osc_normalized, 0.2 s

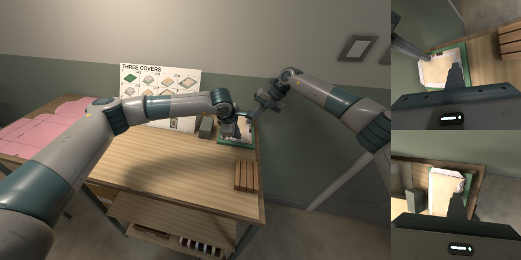R 781 -226 55, 7 41 -91, -16 -89 -42, 0. L 663 -153 60, 33 -41 -85, -89 16 -42, 0. Base. Camera 141 4 540, 75 5 -66, 6 -100 0

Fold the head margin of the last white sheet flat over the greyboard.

[0.002, 0.001, 0.074, 0.004, -0.014, -0.001, 1.00, 0.001, -0.004, -0.016, 0.000, 0.000, 0.000, 1.00, 0.000, 0.000, 0.000]
